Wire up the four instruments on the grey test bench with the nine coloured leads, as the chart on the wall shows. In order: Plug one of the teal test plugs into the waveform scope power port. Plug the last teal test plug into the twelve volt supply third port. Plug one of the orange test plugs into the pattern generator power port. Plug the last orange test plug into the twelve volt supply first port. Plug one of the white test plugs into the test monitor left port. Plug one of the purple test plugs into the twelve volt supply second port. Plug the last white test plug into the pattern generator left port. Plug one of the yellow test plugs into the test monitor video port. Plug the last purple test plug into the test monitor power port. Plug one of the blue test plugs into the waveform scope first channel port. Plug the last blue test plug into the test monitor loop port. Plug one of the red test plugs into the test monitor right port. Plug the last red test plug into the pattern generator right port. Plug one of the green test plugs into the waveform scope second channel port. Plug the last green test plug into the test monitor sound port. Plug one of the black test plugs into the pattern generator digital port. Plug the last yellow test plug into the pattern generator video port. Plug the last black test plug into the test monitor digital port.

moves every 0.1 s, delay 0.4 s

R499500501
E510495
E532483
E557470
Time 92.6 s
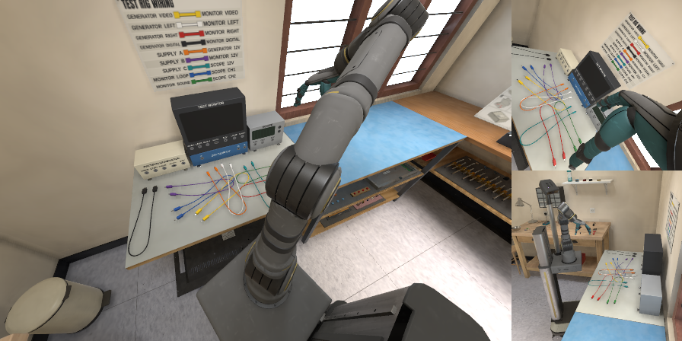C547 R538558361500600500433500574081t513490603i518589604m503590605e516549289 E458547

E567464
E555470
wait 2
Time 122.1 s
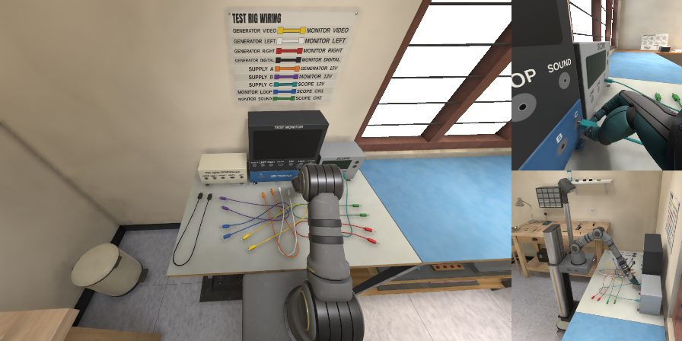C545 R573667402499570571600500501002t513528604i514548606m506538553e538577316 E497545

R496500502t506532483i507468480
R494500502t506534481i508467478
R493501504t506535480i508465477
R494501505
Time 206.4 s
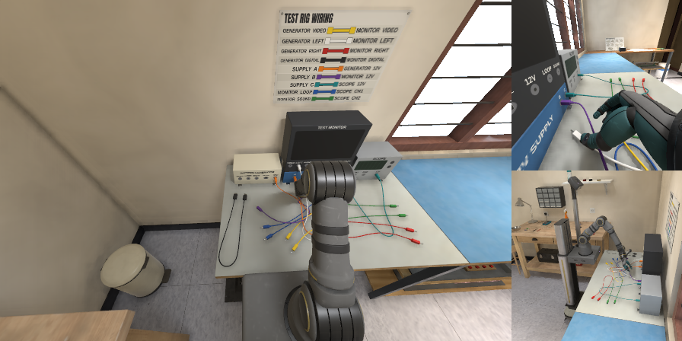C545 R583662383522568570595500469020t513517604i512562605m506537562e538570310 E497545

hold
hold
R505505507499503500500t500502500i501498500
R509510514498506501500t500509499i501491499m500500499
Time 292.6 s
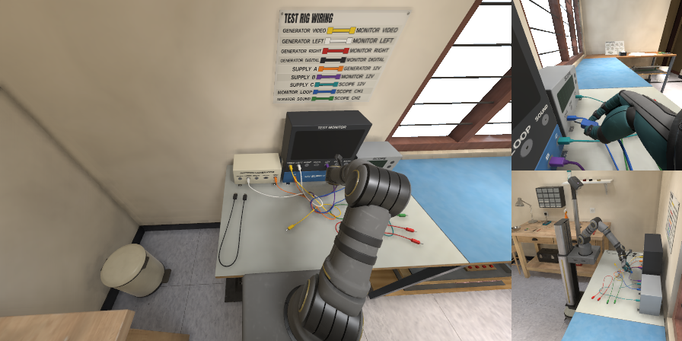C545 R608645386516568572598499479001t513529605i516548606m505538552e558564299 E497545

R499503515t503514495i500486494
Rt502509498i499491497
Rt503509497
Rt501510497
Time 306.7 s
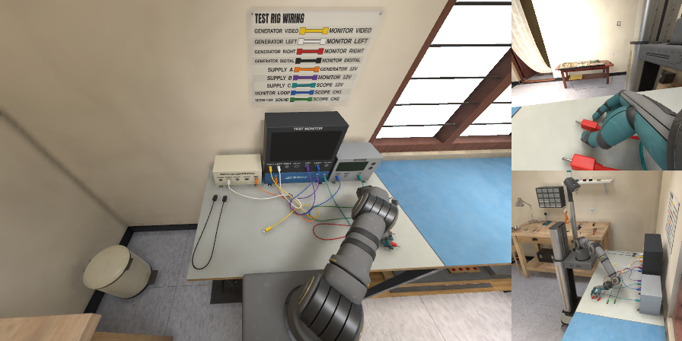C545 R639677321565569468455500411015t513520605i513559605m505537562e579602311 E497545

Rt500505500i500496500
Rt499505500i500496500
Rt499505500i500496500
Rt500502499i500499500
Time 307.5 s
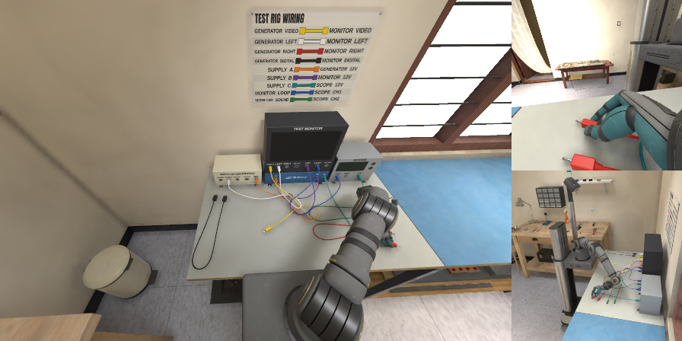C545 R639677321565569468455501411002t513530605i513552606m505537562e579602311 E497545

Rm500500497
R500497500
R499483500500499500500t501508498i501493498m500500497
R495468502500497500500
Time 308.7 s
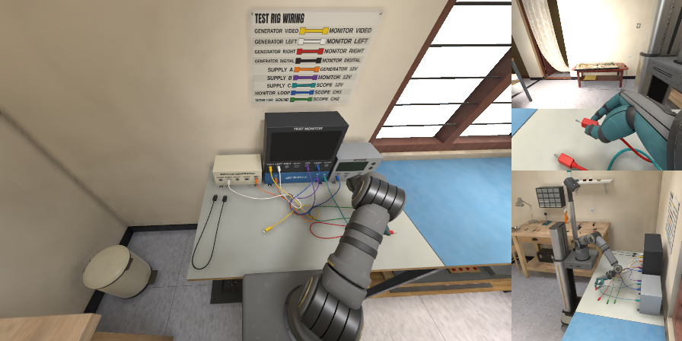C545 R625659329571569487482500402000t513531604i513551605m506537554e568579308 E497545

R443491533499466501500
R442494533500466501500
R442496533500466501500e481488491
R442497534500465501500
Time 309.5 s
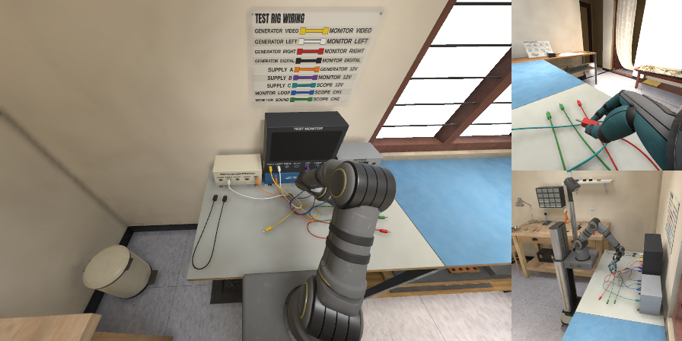C545 R585649354557570543560500420000t513532604i513551605m506538553e548562301 E497545

R445490535500465500500t501508498i501492498
R445489535500465500500t501510497i501490497
R448489535499467501500t502512496i502488496
R453490535499470501500t502513495i503486495
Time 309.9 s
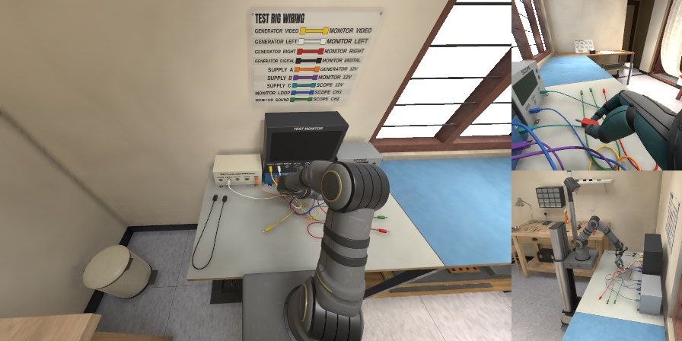C545 R565648367534571562587500452001t513531604i513551605m506538553e542560299 E497545

R466495535500478501500t502515494i503484494
R479500534500486500500t502517493i503482492
R490504531
R496506526
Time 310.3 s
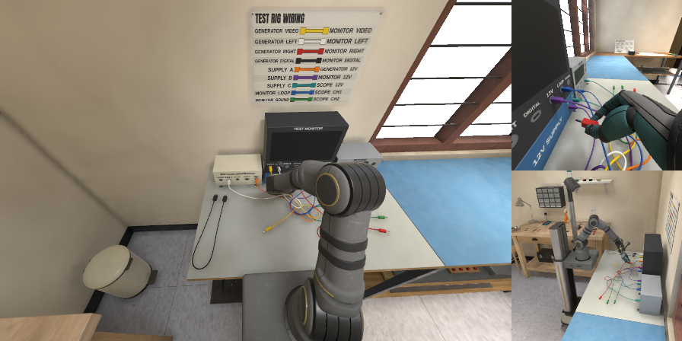C545 R545645379508572569599500489000t513532604i514551605m506538553e539559297 E497545

R500504517t503516493
R501502508t504511496i498488495
Rt505506498i497493497
hold
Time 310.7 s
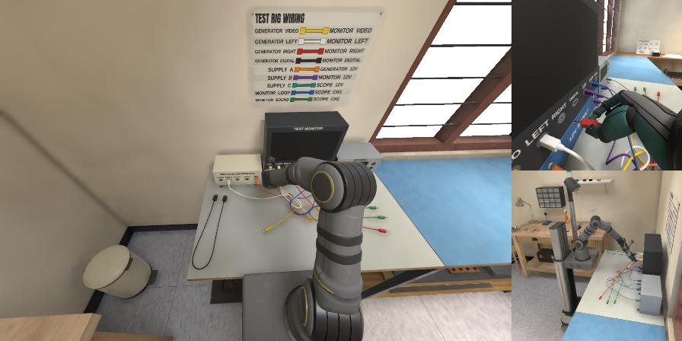C545 R539646390499572570600500501000t512532604i517550605m506538553e539562302 E497545

Ri500493498
hold
hold
hold
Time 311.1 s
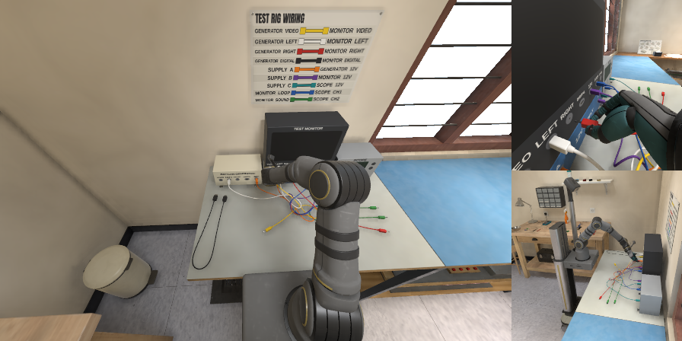C545 R539646392499572570600500501001t514531604i513551605m506538553e539563304 E497545

hold
hold
hold
Rt500507498
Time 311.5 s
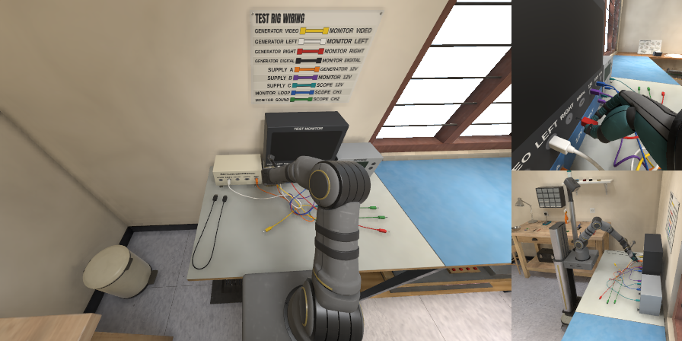C545 R539646392499572570600500501001t515531604i513551605m506538553e539563304 E497545

hold
R500500503500498500500
R499500507499497500500
R499500509
R500500508499498500500
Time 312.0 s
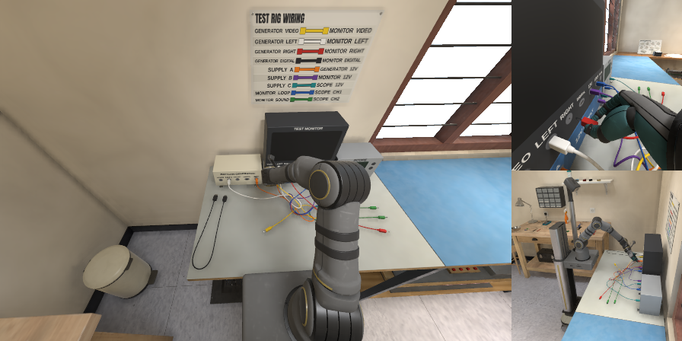C545 R539646392499572570600500501001t515531604i513551605m506538553e539563304 E497545

R500500508499499500500
R500500508
R499500507
hold
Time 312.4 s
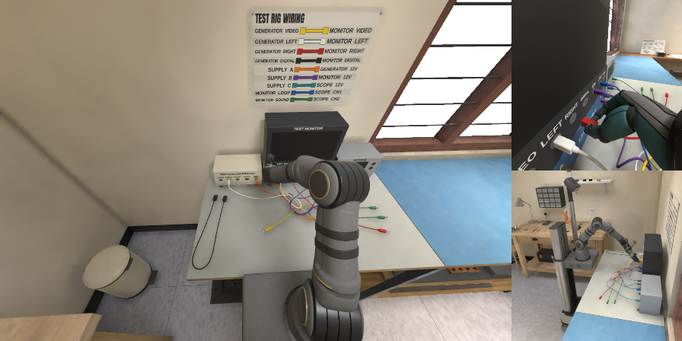C545 R539646394497572569600500504001t515531604i513551605m506538553e540564305 E497545

Rt500509497i501490497
Rt501511496i502489496
Rt501512495i502487495
Rt502514495i503485494
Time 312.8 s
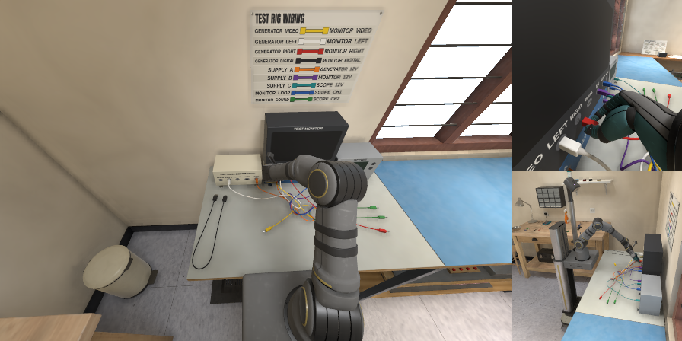C545 R539646396497573568600500504001t514531604i513551605m506538553e540565306 E497545

Rt502515494i503483493
Rt502516494
Ri503483493
hold
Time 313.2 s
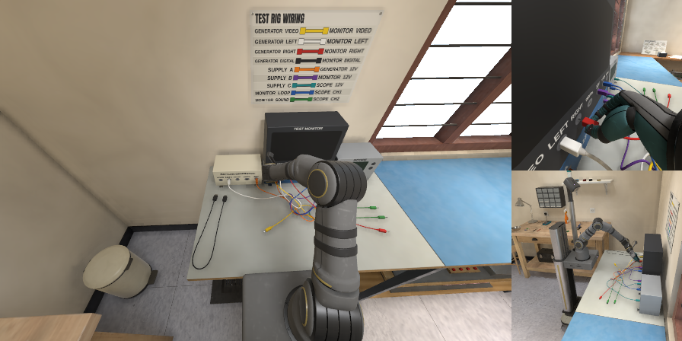C545 R539646397497573569600500504000t514532604i513551605m506538553e540565306 E497545

hold
Rt502520492i504479491
R500500503t504531483i507469482m500500501
R499500504t505533480i508467479
R499500505t505533480i508466479
R499500506
R499500507m500500499
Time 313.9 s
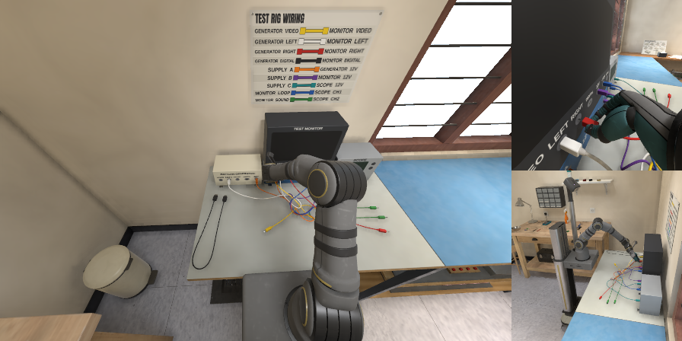C545 R539646397497573569600500504000t514532604i513550605m506538553e540565306 E497545

R499500506i508466478
R499500507
R499500508
R499500508
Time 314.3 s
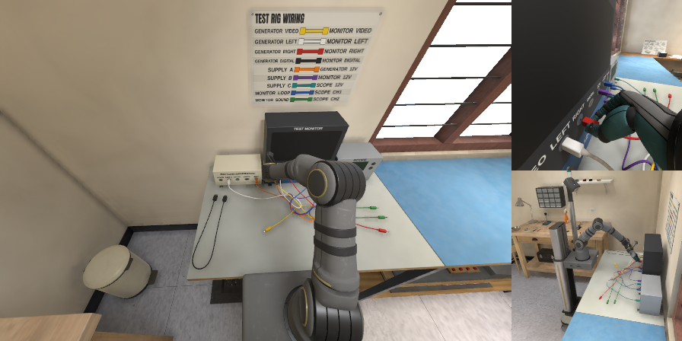C545 R538647398497573569600500504000t514533604i513551605m506538553e539566307 E497545

hold
R498501507
hold
hold
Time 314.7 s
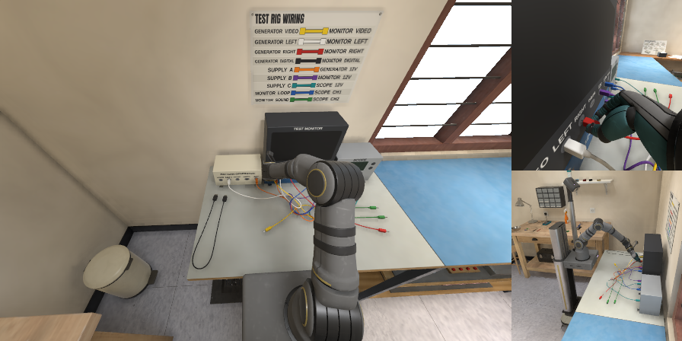C545 R538646399497573568600500504000t513533603i513551605m506538552e539567308 E497545

hold
R498500507
R498500508
R498500509
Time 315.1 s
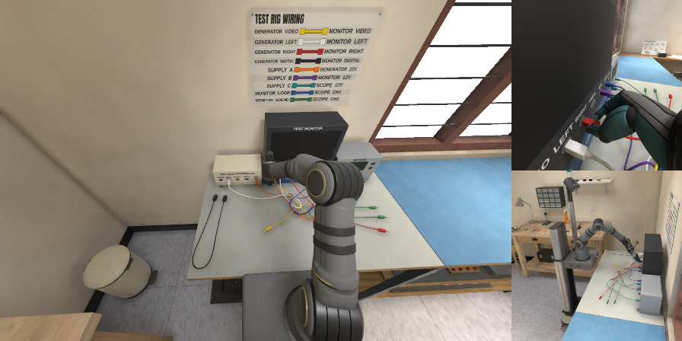C545 R538646399498573568600500504000t512533603i513551605m506538552e539567308 E497545

R498501508
hold
hold
hold
R499501504
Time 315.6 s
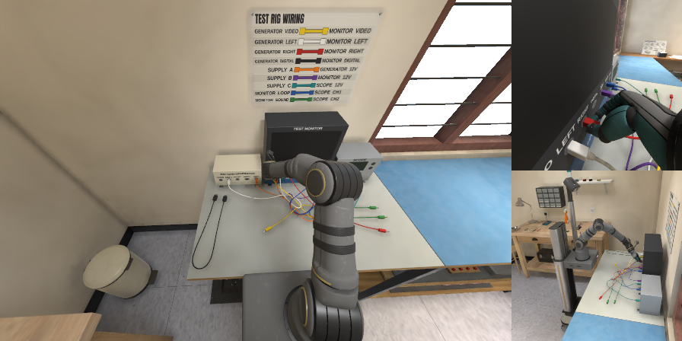C545 R538646400498573568600500504000t512533603i513551605m506538552e539567308 E497545

R499501502
R500501499
R500501497
hold
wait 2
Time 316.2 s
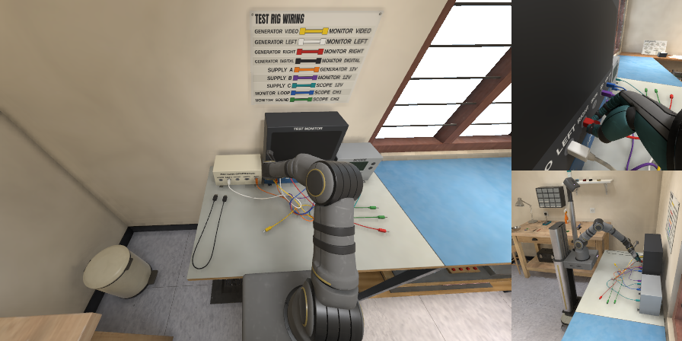C545 R539646400497573569600500504000t513533603i513551605m506538552e539567308 E497545

R500500500t504525487i506472485
Rt501509497i502490497
R500500501t500499500i500501500
Rt500499500i500501500
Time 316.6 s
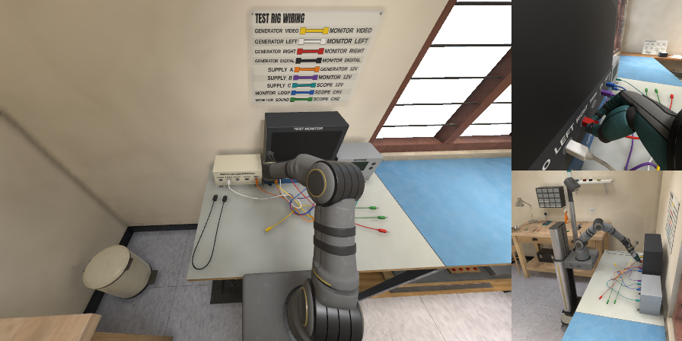C545 R539647399497573569600500505000t514533604i513551605m506538552e539567307 E497545

Rt500498500i500501500
R500498498t500498500i500501500
R501486489t500493500i500505500m500500502
R504475478500502500500t500487500i500511499m500499505
R519477467501510500500t499489501m500498506
R535488461501520500500i500505500m500499506
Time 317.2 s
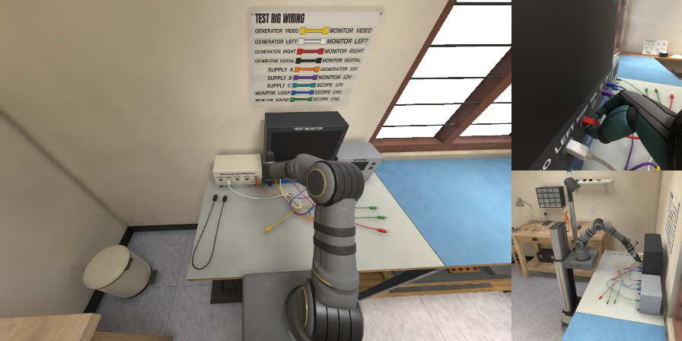C545 R539647399497573569600500505003t514530604i513554605m506538552e539567307 E497545

R547501459501527500500t499497500i499499501m499500505
R554509460501531500500
R557513461500533500500t500499500i500498500
R557514462500534499500m500500501
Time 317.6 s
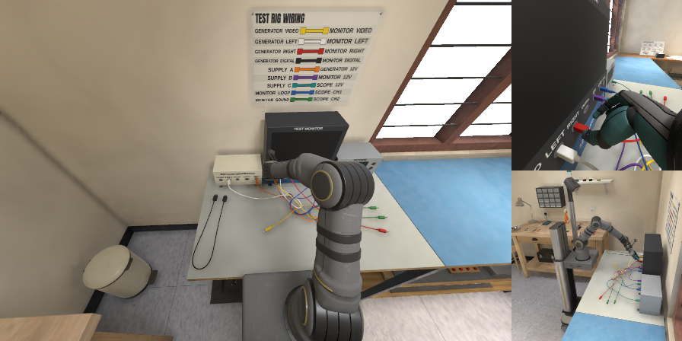C545 R542640391501572569600500499018t513519604i513564605m506536558e540560299 E497545

R557515463500534499500e514508510
R557515463501534499500
R558515464501534499500
R558514464501534499500
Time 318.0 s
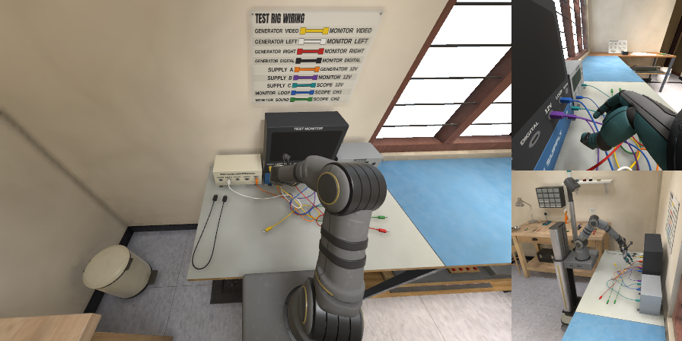C545 R561643377525571565593500464019t513517604i513562605m505536561e542560299 E497545

R557513464500533499500
R557513464500533499500
R557514464500533499500
R557515465500533499500
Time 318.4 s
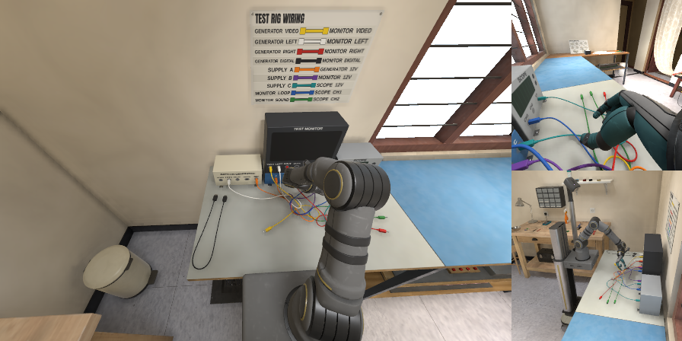C545 R581648364550570551571500430019t513517605i513562605m505536562e547563302 E497545

R555516466500531499500
R552516468500529498500
R545517474500523498500
R537518481500517499500
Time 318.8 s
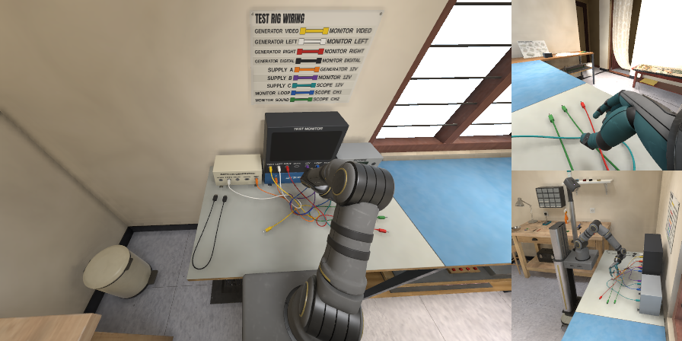C545 R602653350566570527538500408019t513517605i513562605m505536562e555569306 E497545

R526520489500510500500
R518519496
R510514499
hold
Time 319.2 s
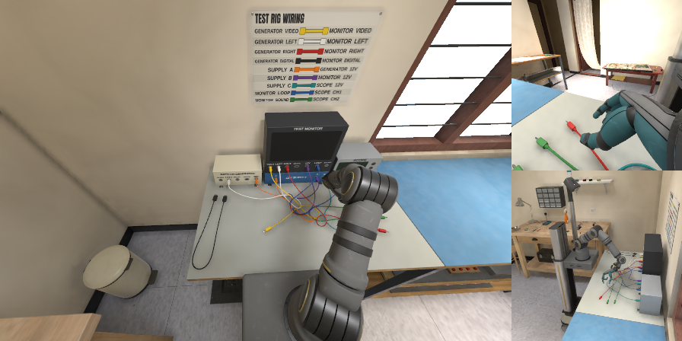C545 R619659339573568504506500400019t513517605i513562605m505536562e564577309 E497545

hold
hold
R509504499501506500500t500502500i500498500
R519509498500512500500t500504499i500497499
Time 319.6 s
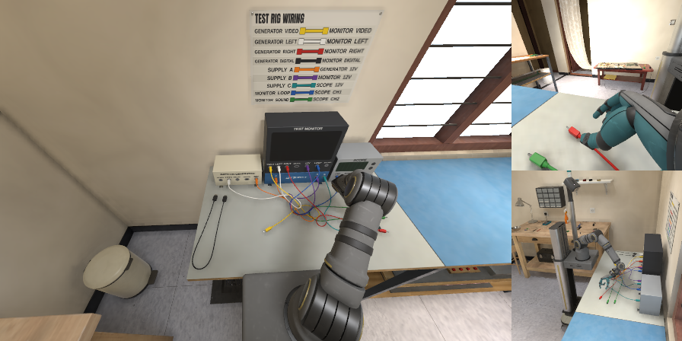C545 R625665337573569499500499400019t513517605i513562605m505536562e566582311 E497545

R527515497500517500500t501512497i501490498m500500498
R527518497500517500500t500502500i500499500m500500501
R521518497500513500500t500507499i500494499m500500499
R513517497500508499500t499495501i499504501m500501501
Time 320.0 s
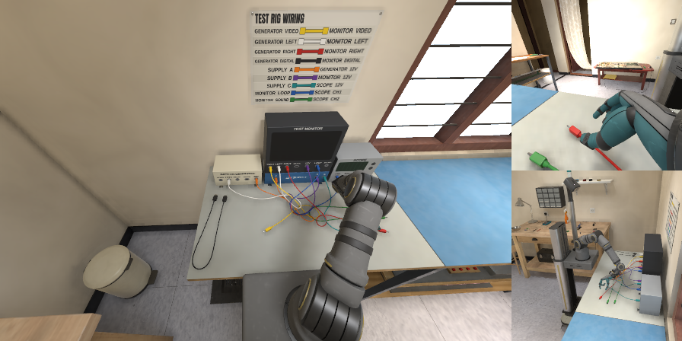C545 R627665337573568497496500400018t513518605i513561605m505536562e569585312 E497545

R507516498500504499500
R502514500
R501511500m500500501
R500508500
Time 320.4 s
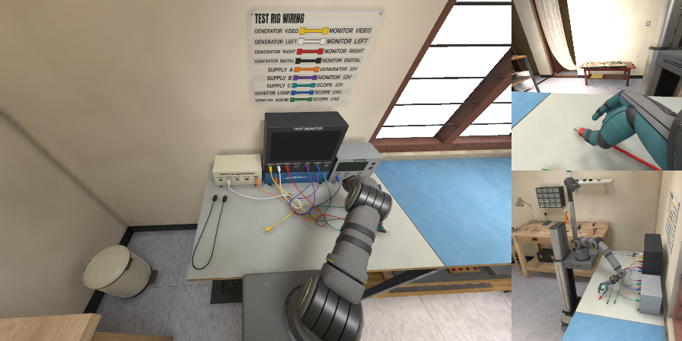C545 R635672335571569483478500403008t513525604i513555604m505536561e574598314 E497545

R500505500
hold
hold
hold
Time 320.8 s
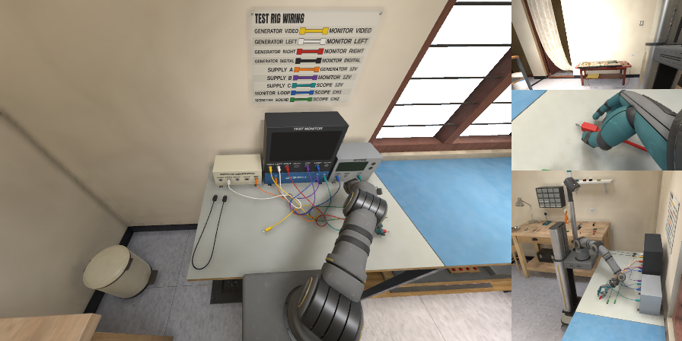C545 R636676335571568482475500403016t512520604i513560605m505537562e574603314 E497545

Rt500504500i500496500
hold
Rt500504500i500496500
Rt499504500i500496500
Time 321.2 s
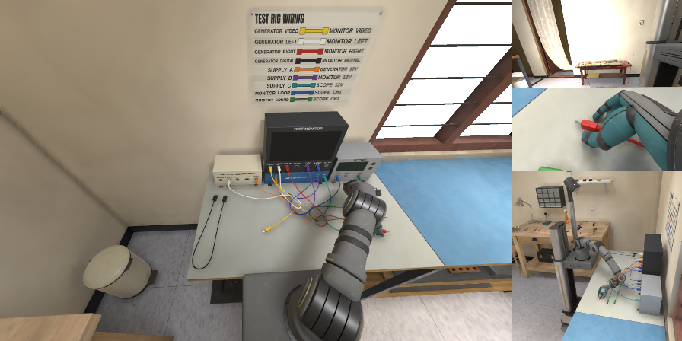C545 R636677335571568482475500403016t513520604i513560605m505537562e574603315 E497545

Ri500496500
Rt499503500i500495500
Rt499504500i500495500
Rt500504500i501495500
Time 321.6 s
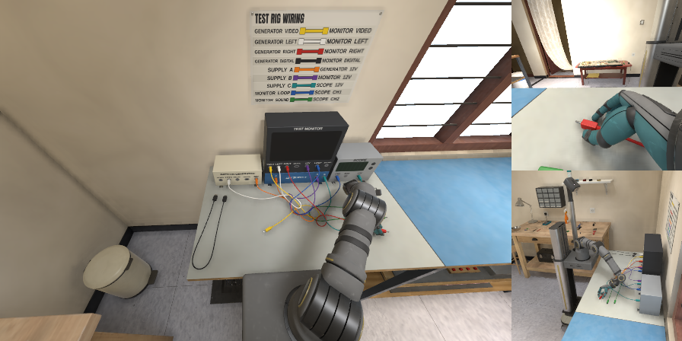C545 R636677335571568482476500403009t513524604i513555605m505537562e574603315 E497545

Rt500504500i501495500
Rt499501500i500499500
Rt500507497i501492497m500500499
Rt501514495i502486494m500500497
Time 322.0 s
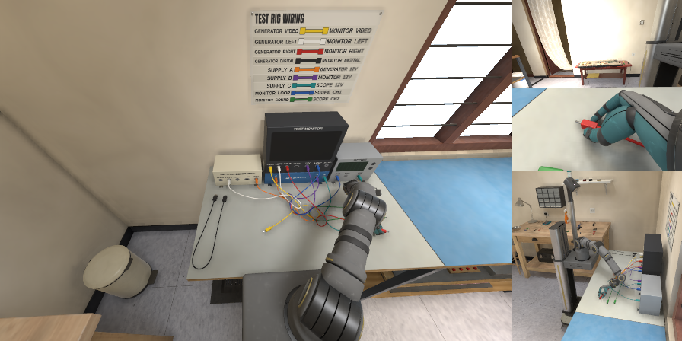C545 R636677335571568482476500403003t513527605i513550606m505537562e574603315 E497545

Rt501516494i503485493
Rt500510497i501492497m500500497
Rt500508498i501494498m500500497
hold
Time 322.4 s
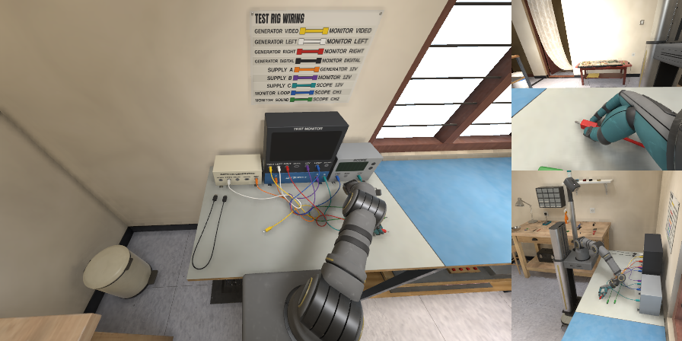C545 R636677335571568482476500403001t513528604i513548605m505537561e574603315 E497545

R499491501m500500497
R498475501500499500500
R487464503500493500500
R467463506500484500500m500500498
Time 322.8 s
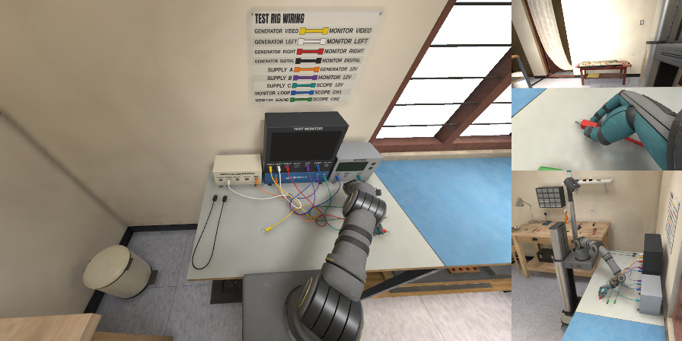C545 R636677335571568482476500403002t513528604i513548605m505537558e574603315 E497545

R449469508500476501500
R438475510500471501500t501509497i501491497m500500498
R435479510500469501500t502511496i502489496m500501498
R435481511500469501500t502513495i502487495
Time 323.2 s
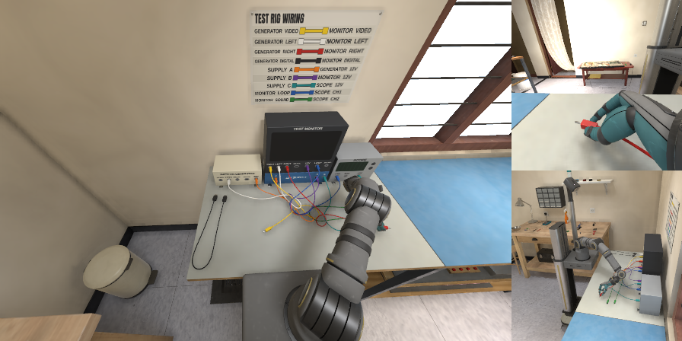C545 R632668336572568488483500401002t513528604i514548605m505537555e571591313 E497545

R435483511499468501500t502515495i503486494
R435485511499468500500t502516494i503484493
R434487511499468500500t502517494i503483493
R434490511500468501500
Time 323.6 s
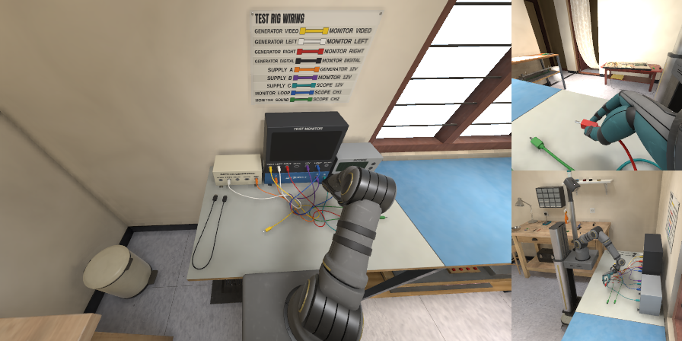C545 R610660341571568515520500402001t513529604i513548605m505538553e558572308 E497545

R435492512500467501500
R435494512499467501500
R435496512499467500500
R435498512499467500500t506516494i498483492
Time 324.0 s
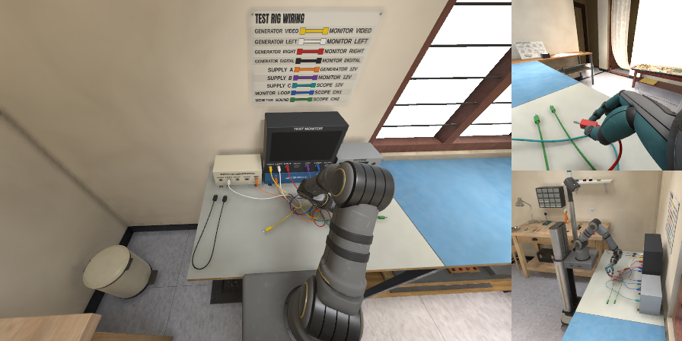C545 R587655346560569540556500417001t513530604i518548605m505538553e547562301 E497545

R435499512500467501500
R435499512500466501500t507513495i499485493e488495491
R436499512499466501500t506512495i501488495
R436500512499466500500t504515494i502487494
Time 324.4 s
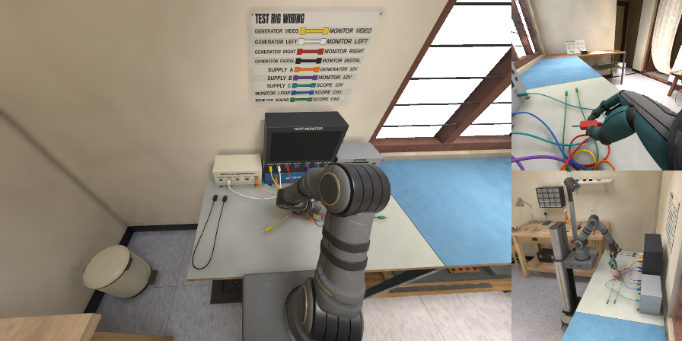C545 R564653350540569560584499445000t511530604i517548605m505538553e540558296 E497545

R436501512499466500500t503517494i502485494
R435502512500465500500t501514495i502487495
R435503512500465501500t501516494i502485493
R435504512499465501500i502483492
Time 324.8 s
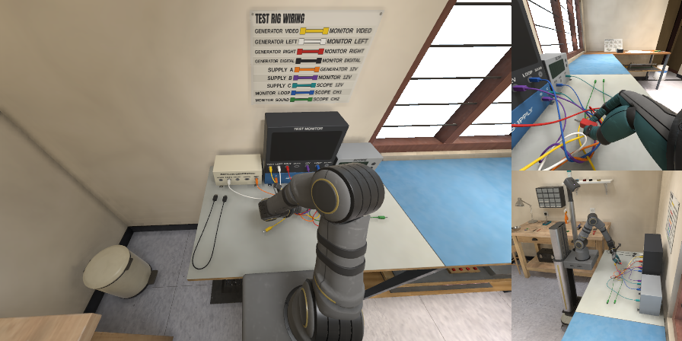C545 R540653355512570570599500483001t516529604i514548605m505538553e535556293 E497545

R436505513499465501500t501516494i503483493
R436506513500465500500
R436507513500465500500
R435508513500465500500
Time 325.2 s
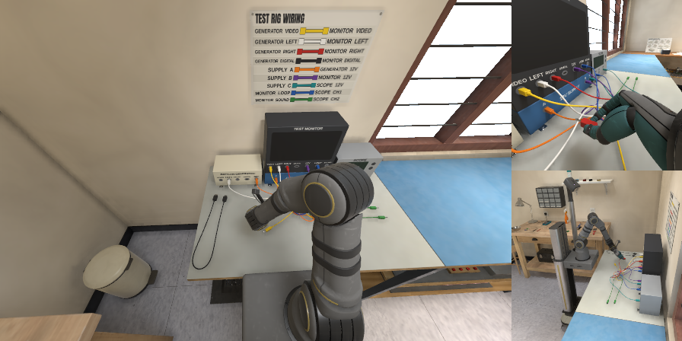C545 R516654359483570569597500525001t516530604i513548605m505538553e532557294 E497545

R436508513500465500500i500482492
R436509513500466500500e498516521
R436510513499471501500
R437512514499478501500
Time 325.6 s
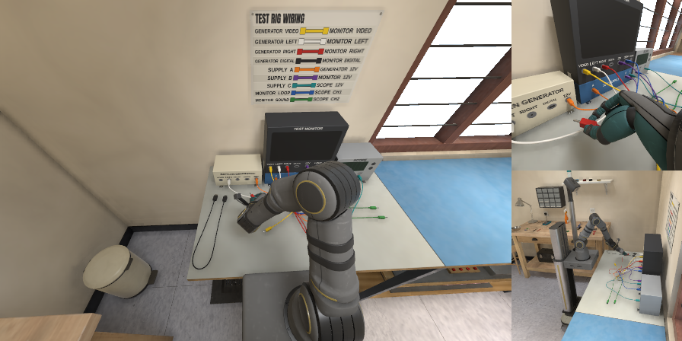C545 R492657363457571556579499562001t515530604i517548605m505538553e529560298 E497545

R442512514500486501500
R452511512
R469507510500501500500
R491502509500511500500
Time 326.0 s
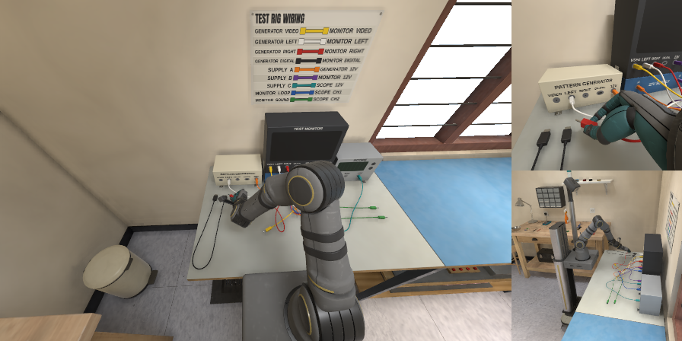C545 R469660367440571536552500585001t515530604i513548605m505538553e527566305 E497545

R508499509500521500500t500513495i502486494
R519497509500528500500t499508498i501491497
R522498510500533500500t499507498i501492497
R523498510500535500500t500509497i502490496
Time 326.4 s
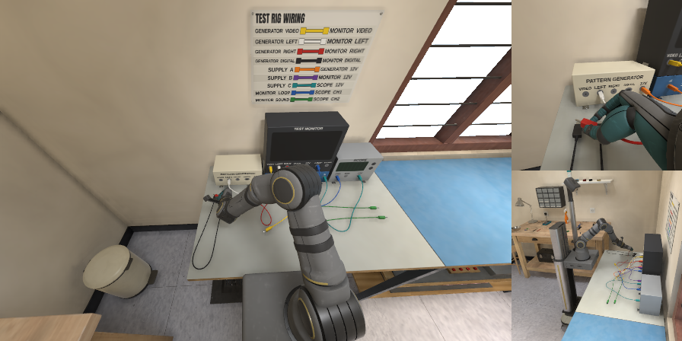C545 R456663370439571535550500586001t516530604i513548605m505538553e520573309 E497545

R524499511500536500500t501512496i502488496
R524499512500536500500t501514495i502487495
R523500513500536500500t501515495i503485494
R522501514500536500500t501517494i503483493
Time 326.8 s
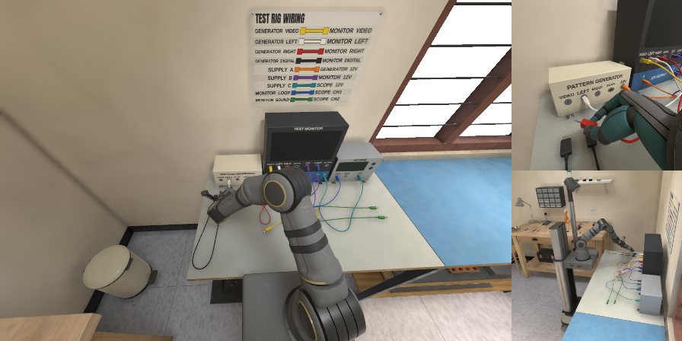C545 R463662375456571555578500563002t514529604i513548605m505538553e516575310 E497545

R519503517500531500500
R515508521500524499500t501514495i502485494
R510511524500515499500t502515494i503484493
R505512523500508500500t501514495i502485494
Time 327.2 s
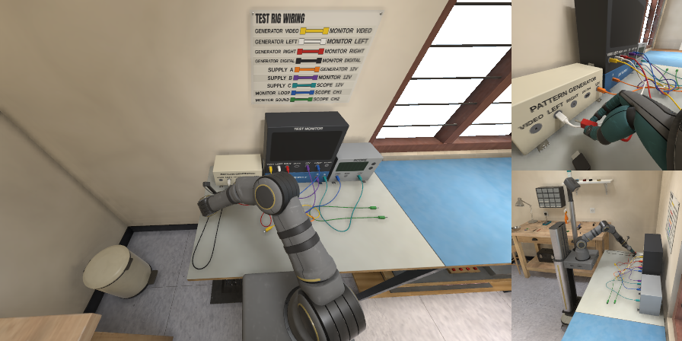C545 R472662379482571568597500525001t514529604i514548605m505538553e511582312 E497545

R502509518t501515494i501483492
R501505510t502516494
Rt502511496i501488495
Rt501507498i500494498
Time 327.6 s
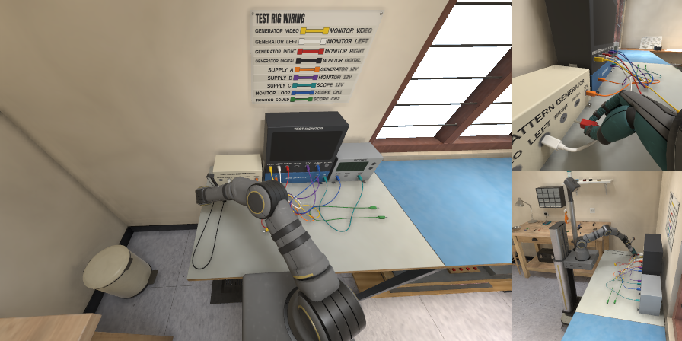C545 R476666387499571570600500502001t514529604i516548605m505538553e507593315 E497545

R501499500501500500500
hold
Rt501507498
hold
